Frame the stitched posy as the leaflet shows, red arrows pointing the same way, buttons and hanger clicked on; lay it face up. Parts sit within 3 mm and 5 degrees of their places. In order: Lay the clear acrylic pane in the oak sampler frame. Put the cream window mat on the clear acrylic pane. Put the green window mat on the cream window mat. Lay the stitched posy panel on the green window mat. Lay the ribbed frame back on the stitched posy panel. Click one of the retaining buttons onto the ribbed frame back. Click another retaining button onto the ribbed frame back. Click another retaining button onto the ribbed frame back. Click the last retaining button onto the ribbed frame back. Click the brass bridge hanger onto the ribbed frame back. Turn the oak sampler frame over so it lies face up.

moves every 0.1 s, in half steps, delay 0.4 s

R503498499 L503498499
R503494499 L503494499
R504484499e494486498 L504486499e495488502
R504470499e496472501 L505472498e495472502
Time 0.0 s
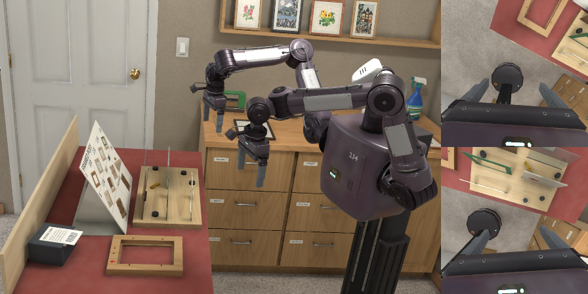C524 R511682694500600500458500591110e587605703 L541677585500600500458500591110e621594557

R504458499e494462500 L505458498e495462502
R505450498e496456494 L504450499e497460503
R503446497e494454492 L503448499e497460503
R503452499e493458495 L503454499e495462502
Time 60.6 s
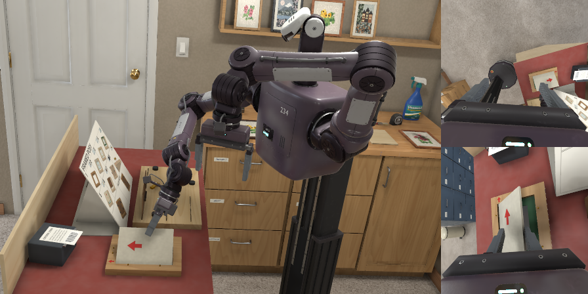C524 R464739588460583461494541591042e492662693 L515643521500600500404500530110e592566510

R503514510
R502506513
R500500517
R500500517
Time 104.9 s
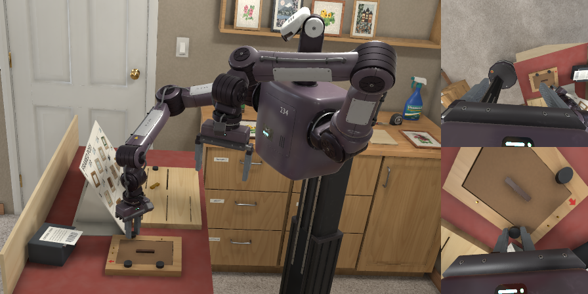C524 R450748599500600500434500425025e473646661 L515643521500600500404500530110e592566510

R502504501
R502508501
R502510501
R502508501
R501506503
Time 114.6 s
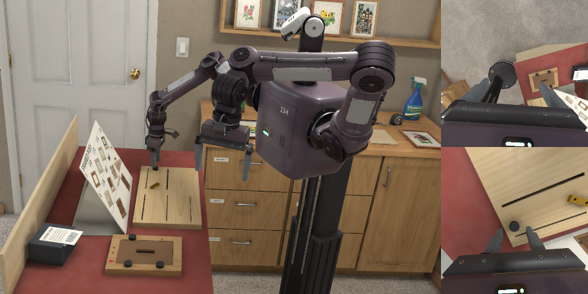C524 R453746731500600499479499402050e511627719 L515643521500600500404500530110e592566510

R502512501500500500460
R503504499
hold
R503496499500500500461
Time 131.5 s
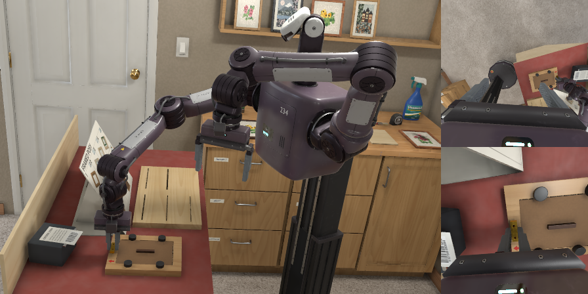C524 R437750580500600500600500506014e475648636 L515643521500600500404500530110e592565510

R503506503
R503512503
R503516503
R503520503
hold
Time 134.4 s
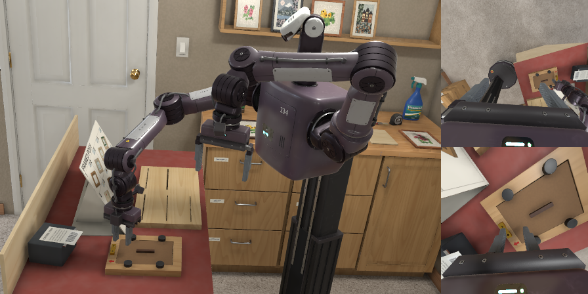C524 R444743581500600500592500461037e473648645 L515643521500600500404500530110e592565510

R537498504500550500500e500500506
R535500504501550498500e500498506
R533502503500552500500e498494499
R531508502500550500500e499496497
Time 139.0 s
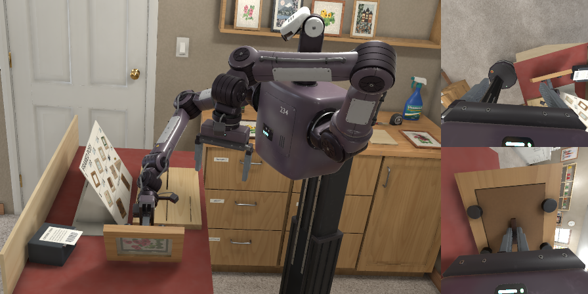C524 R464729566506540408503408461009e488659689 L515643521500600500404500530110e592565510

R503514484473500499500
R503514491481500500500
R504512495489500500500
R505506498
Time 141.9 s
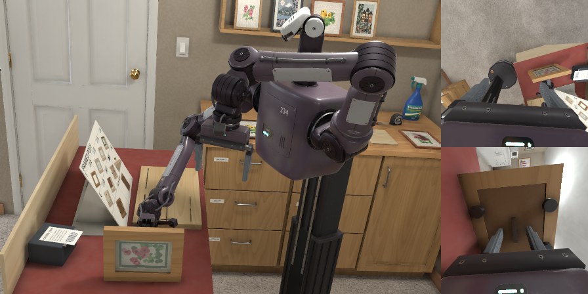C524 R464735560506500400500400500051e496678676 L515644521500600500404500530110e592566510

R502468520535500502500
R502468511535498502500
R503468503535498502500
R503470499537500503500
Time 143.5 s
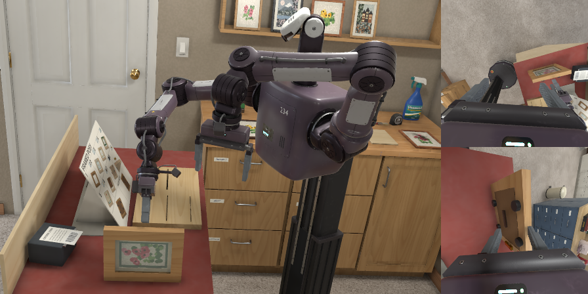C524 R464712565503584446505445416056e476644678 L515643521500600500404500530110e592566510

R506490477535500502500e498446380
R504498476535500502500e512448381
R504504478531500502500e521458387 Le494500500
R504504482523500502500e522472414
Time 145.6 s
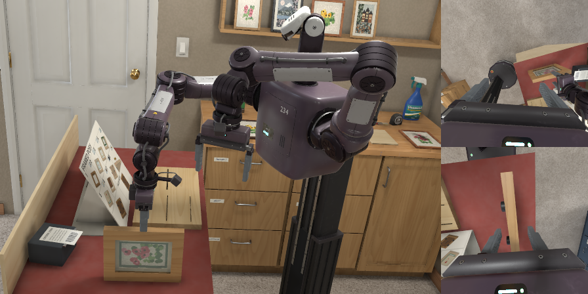C524 R465707555500600500506500400056e475623626 L515643521500600500404500530110e592565510

R463528504e509490480
R473532503e505500485
R488532504499500502460e505508487
R497524503499500502460
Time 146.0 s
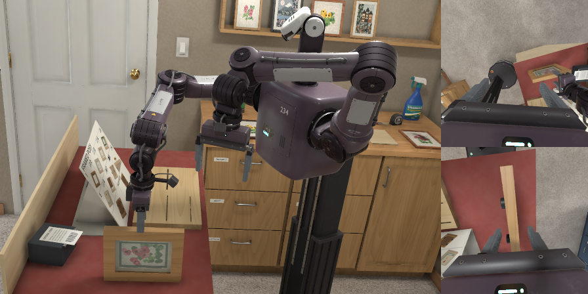C524 R462709555500600500506500400056e475622625 L515644521500600500404500530110e592566510

R503514503499500502460
R503504503
hold
R501498503501500498460
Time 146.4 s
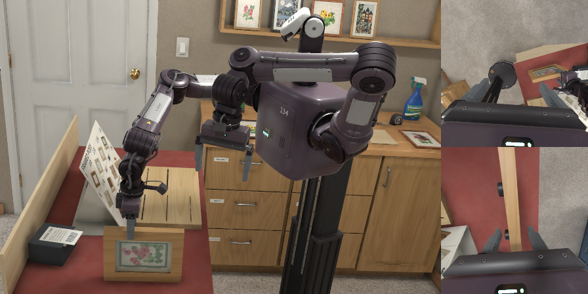C524 R455716555500600500507500400056e476621622 L515643521500600500404500530110e592566510

R501498503501500498465
hold
R502498501497500501500
hold
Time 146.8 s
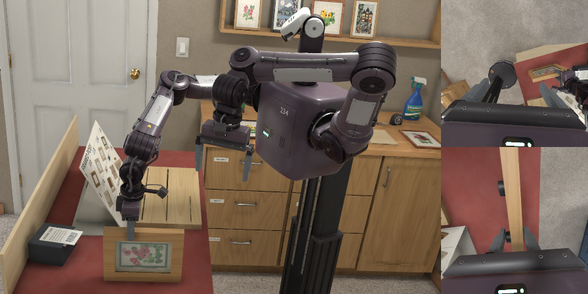C524 R455717555499600500507500400035e476622622 L515643521500600500404500530110e592566510

hold
hold
hold
hold
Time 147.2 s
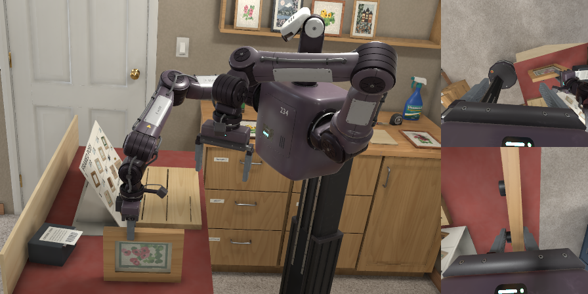C524 R455718555500600501507501400035e477622622 L515644521500600500404500530110e592566510

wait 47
R501498503498500499522
hold
hold
hold
hold
hold
R505498504
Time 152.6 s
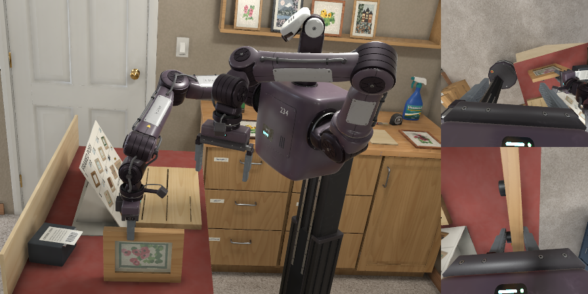C524 R455718555500600500507500400035e477622622 L515643521500600500404500530110e592566510

R513498505
R522498504
R533500503
R538500505500500500460
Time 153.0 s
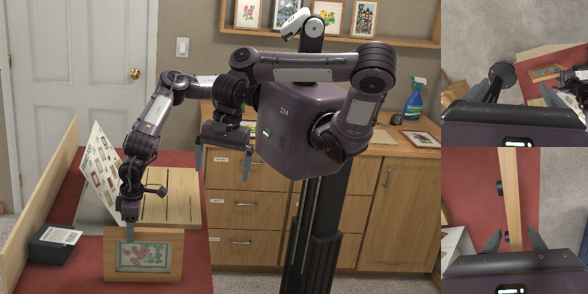C524 R455717555500600500507500400057e476622622 L515644521500600500404500530110e592566510

R534498506500500500460
R526498505500500500460
hold
hold
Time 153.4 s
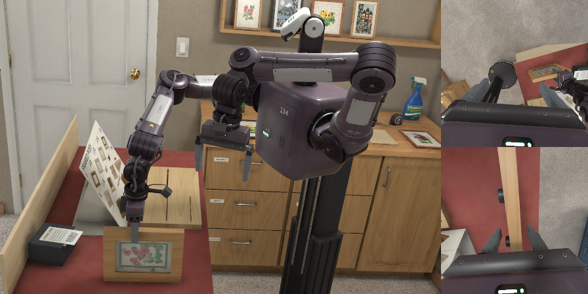C524 R459717555500600500507500400057e476622624 L515644521500600500404500530110e592566510

R503500503500500500460
R503500503500500500465
hold
hold
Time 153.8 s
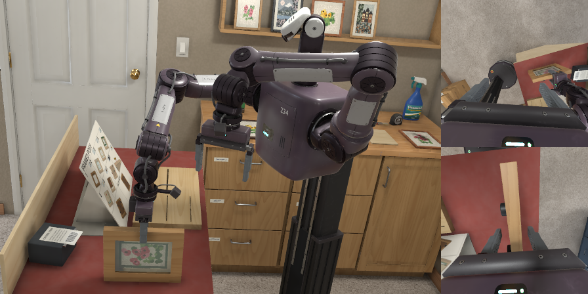C524 R465717556500600500507500400050e475622625 L515643521500600500404500530110e592566510

hold
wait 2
R502500511496500501500
R502500520489500500500
R501502534479500499500
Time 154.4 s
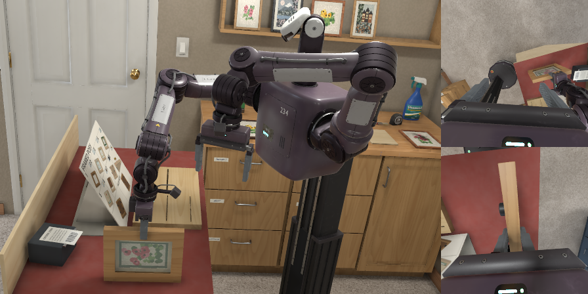C524 R465717556500600499507499400024e475622625 L515644521500600500404500530110e592566510

R500504549471500498500
R500508555465500496500
R499510557465500496500
R500514555465500496500
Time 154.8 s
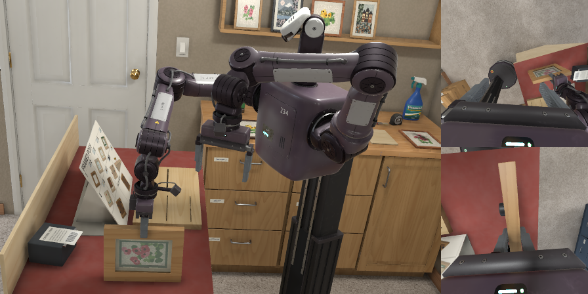C524 R464717557500600495507495400024e474622630 L515644520500600500404500530110e592566510

R498516552467500497500e520526611
R500518549469500498500e527522597
R499518544471502498500e531522581 Le492498499
R501512534480502497500
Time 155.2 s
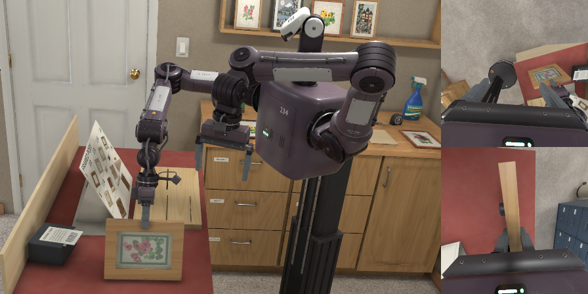C524 R464719569502594465507465406024e470626659 L515643521500600500404500530110e592566510

R501508522488500498536
hold
R501500503500500500500
hold
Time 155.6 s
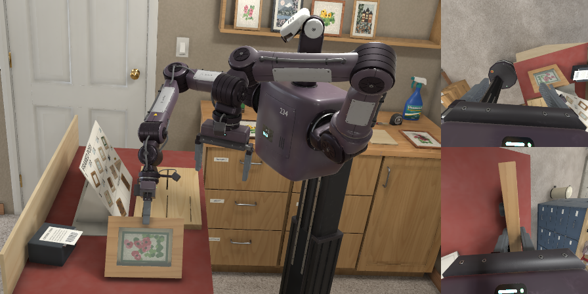C524 R463723579503582443506443418024e477632683 L515643521500600500404500530110e592566511

R502498501
hold
hold
hold
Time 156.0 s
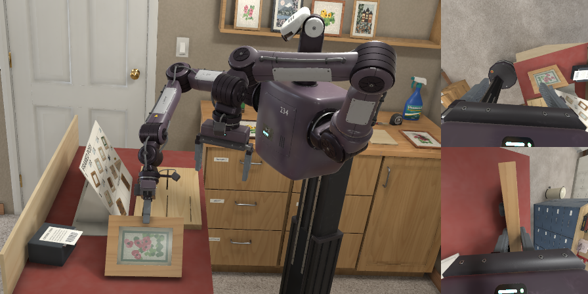C524 R463724581504580439506439421028e479633688 L515643521500600500404500530110e592566510

hold
R502504505
R502512513
R501522526
R500532536
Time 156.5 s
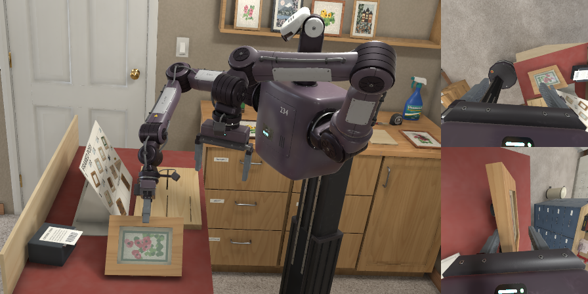C524 R463724581504580440506440420060e479633688 L515643521500600500404500530110e592566510

R501538540
R502540537
R501542534
R499544532
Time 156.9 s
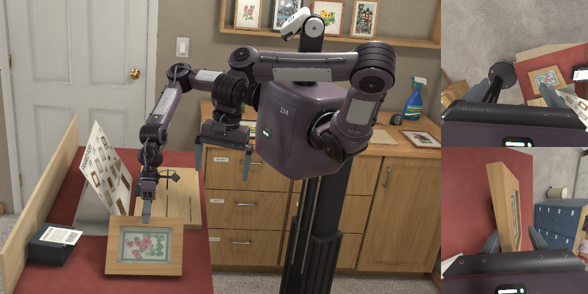C524 R463727584504580440506440420060e480634689 L515643521500600500404500530110e592566510

R501546528
R501546526
R502544520
R502538513
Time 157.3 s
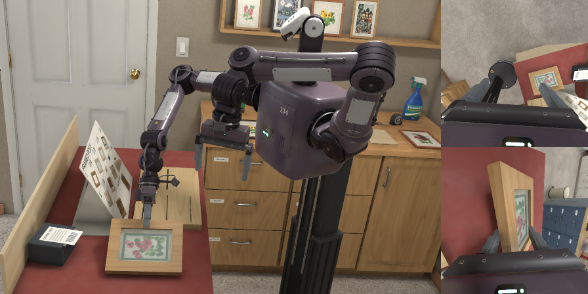C524 R462736593504580440506440420060e482636692 L515643521500600500404500530110e592566510

R503526510
R502516511
R501508515
R502504520
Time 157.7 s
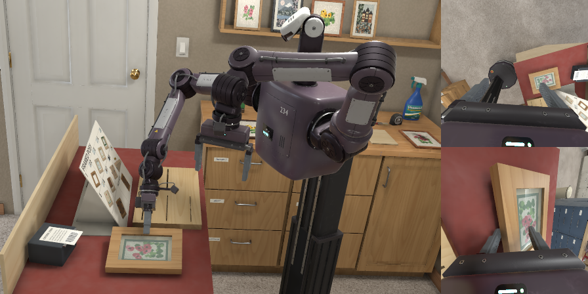C524 R462747598504580440506440420060e483640692 L515643521500600500404500530110e592566510

R501500515
R502498511
hold
hold
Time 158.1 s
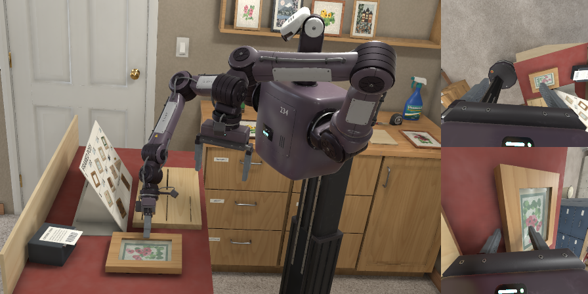C524 R462751601504580440506440420060e483642692 L515643521500600500404500530110e592566510

hold
hold
hold
hold
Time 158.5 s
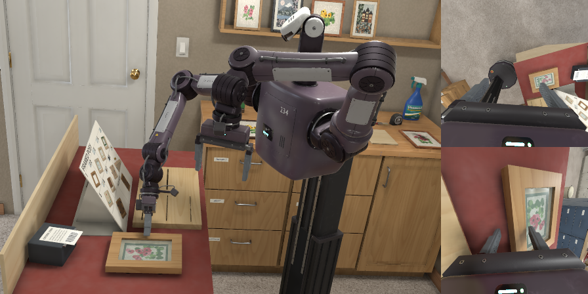C524 R462752604504580440506440420060e484642693 L515643521500600500404500530110e592566510

hold
R501488503e495490496
R502472507
R506450513504500501500
R512434519508500501540
R518418521513500500540
R525414519517500500540
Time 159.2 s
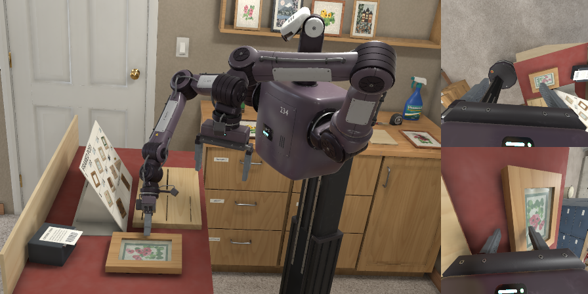C524 R462751604504580440506440420060e483640693 L515643521500600500404500530110e592566510

R526418516517500500540
R524428515516500502540
R519446511515500501529
R513466507509498499500
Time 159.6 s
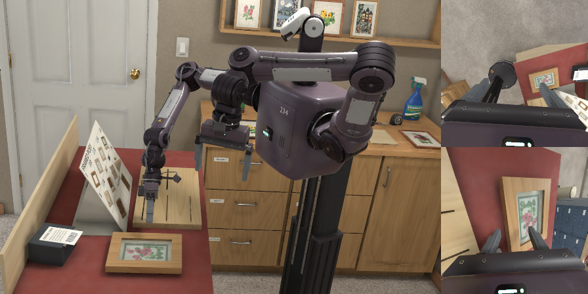C524 R463737607503583444506444417060e488634701 L515643521500600500404500530110e592566510

R506482502504498499500
hold
hold
hold
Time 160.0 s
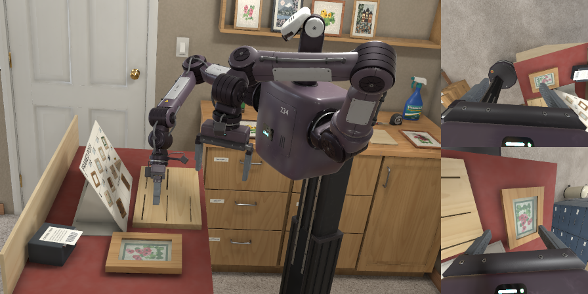C524 R468723611502589453506453412103e493629706 L515643521500600500404500530110e592566510

hold
hold
hold
hold
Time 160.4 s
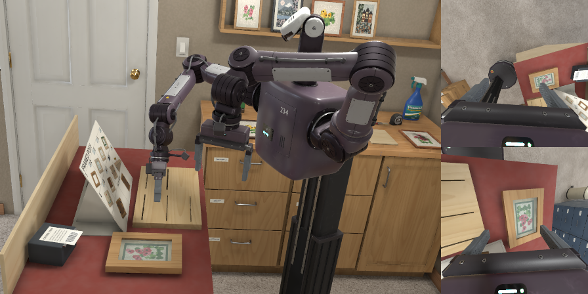C524 R468720611503590456507456410110e493628706 L515643521500600500404500530110e592566510

hold
hold
hold
hold
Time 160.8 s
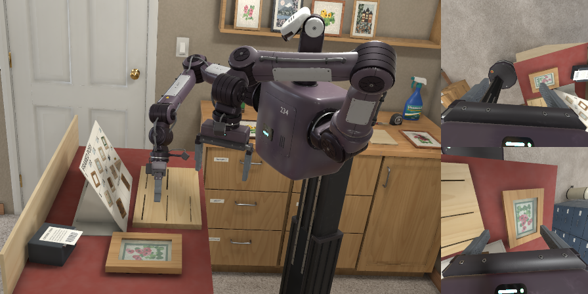C524 R468720611503590456507456410110e492628706 L515643521500600500404500530110e592566510

hold
hold
hold
hold
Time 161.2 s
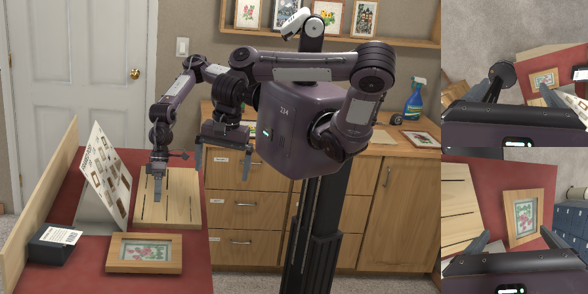C524 R468720611503590456507456410110e492628706 L515643521500600500404500530110e592566510

done
